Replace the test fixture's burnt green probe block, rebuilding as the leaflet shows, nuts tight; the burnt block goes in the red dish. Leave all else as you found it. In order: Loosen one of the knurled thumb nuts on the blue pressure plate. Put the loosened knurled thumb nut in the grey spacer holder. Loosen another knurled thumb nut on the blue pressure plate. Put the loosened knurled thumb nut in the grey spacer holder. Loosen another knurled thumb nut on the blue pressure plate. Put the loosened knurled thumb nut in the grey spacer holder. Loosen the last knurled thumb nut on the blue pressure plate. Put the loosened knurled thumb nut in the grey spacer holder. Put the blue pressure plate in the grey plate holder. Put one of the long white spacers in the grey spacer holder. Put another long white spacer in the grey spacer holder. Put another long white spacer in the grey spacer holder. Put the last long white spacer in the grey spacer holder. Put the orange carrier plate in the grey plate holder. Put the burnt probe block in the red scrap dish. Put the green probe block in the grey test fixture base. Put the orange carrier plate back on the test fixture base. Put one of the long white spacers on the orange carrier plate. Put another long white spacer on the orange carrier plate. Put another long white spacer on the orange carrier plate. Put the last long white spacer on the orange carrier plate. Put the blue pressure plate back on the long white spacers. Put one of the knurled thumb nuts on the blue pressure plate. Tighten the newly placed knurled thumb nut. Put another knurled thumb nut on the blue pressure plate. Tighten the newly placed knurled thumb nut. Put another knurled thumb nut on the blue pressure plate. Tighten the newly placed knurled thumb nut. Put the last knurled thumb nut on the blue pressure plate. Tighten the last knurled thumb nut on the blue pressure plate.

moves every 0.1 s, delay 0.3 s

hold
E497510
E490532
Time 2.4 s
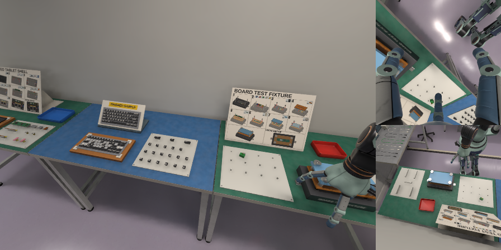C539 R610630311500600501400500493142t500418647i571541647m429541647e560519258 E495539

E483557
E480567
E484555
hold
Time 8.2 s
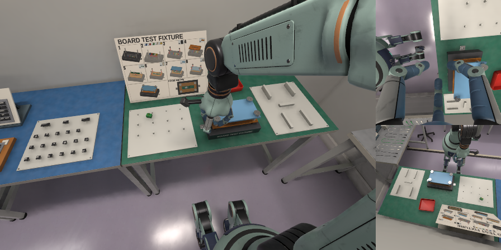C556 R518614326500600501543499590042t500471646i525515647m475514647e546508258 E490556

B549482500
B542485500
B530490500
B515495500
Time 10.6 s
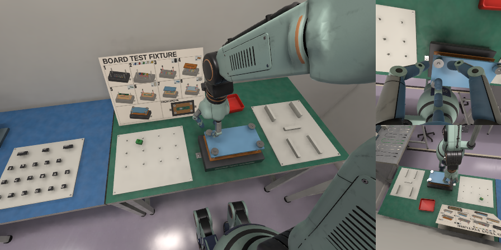C556 R519625329500600500592500460042t500471646i525515647m475514647e542511264 E490556

hold
hold
R500500500500500500500
R500500500
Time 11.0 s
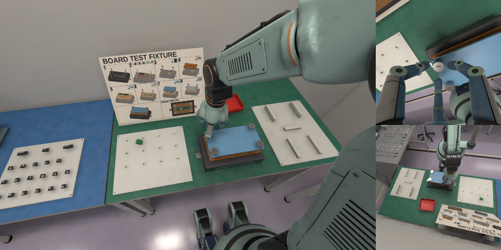C556 R519628329500600500569500428042t500471646i525515647m475514647e542511265 E490556

R500502500
R500506500
R500509500
R501509499
R501508499
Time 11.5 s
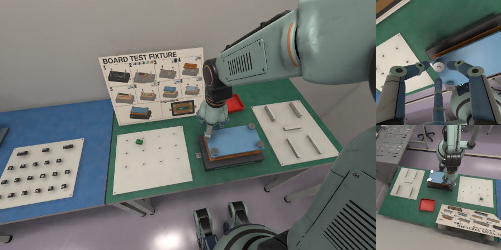C556 R519628329500600500569500428042t500471646i525515647m475514647e542511265 E490556

R500507500
R500505500
hold
hold
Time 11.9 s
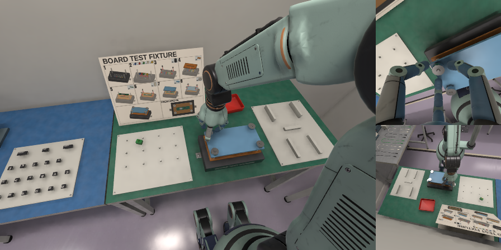C556 R519632329500600500569500428042t500471646i525515647m475514647e541513268 E490556

hold
Rt500512500i490494500m510494500
hold
Rt500502500i496498499m504498499
Rt500508496i488493494m512493494
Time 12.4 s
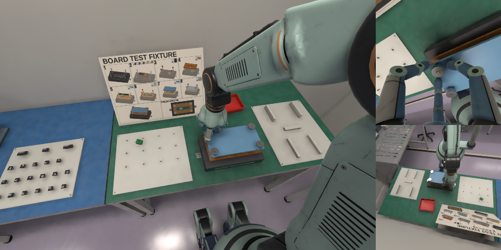C556 R519633329500600500569500428042t500471646i525515647m475514647e541513268 E490556

Rt500516492i479488488m520488488
Rt500521490i473484483m526485483
Ri475486483
Ri475487484
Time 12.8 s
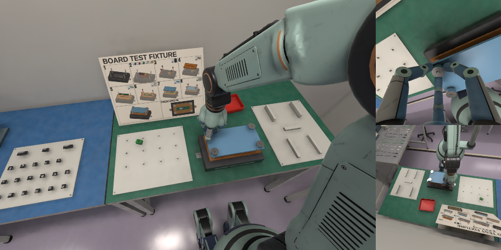C556 R519633329500600500569500428022t500481645i517510646m484510646e541513268 E490556

R499500500500487500500
R499500500500463500500
R500499500500446500500m526485483
R500500500500441500500
R500500500500440500500
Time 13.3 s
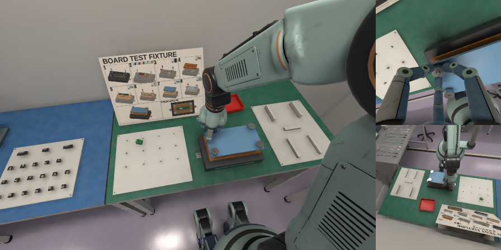C556 R519633329500600500585500448020t500482645i515509646m484509646e541513268 E490556

R500499500500441500500
R500500500499440501500
R501500500499441501500
R501499500500441500500
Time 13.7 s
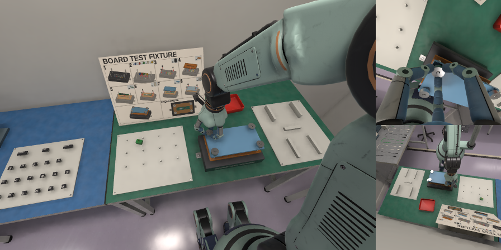C556 R519633329500600500594500534020t500482645i515509646m484509646e541513268 E490556

R501500500500441500500
R501500500500441500500
R501500500500440501500
R501500500500441501500i475489484m526486483
